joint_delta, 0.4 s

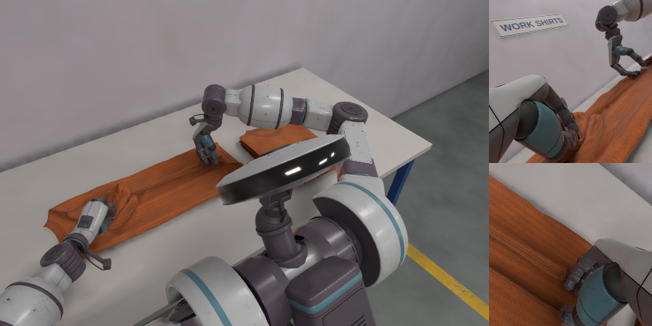R joints 119 49 -80 101 80 -90 50, 735 -203 840, -47 -1 -88, 88 2 -47, 29, tips 21 33 153, 30 83 155, 6 83 154. L joints 74 78 -55 127 10 -8 63, 680 208 846, 51 -44 -74, -57 48 -67, 0, tips 22 -55 149, 30 -67 153, 6 -67 153. Torso joints 280. Base. Camera -195 379 1792, 59 -47 -66, -59 -80 4

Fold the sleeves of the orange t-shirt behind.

R503460499496498495515499t500500500i500500500m500500500 L503501499501502499499500t502486494i499513495m501504498 T499
